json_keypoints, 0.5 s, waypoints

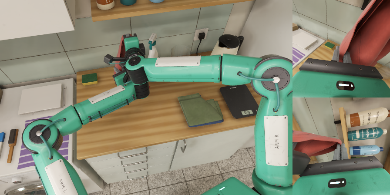R 751 18 1355, 99 -4 -16, 16 -1 99, 3. L 764 78 1183, 90 28 -34, 30 -96 1, 12. Base. Camera 118 116 1871, 54 -14 -83, -28 -96 -2
{"right": {"points": [632.4, 23.2, 1374.0, 748.8, 18.0, 1343.2, 752.5, 17.7, 1365.9]}, "left": {"points": [656.6, 44.4, 1223.7, 769.2, 62.1, 1182.7, 759.6, 93.1, 1182.5]}, "base": [0.0, 0.0, 0.000]}

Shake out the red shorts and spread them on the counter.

{"right": {"points": [632.2, 23.2, 1374.3, 748.9, 18.1, 1345.2, 752.1, 17.8, 1364.9]}, "left": {"points": [657.3, 40.7, 1223.5, 766.8, 69.1, 1182.4, 760.1, 87.9, 1182.3]}}
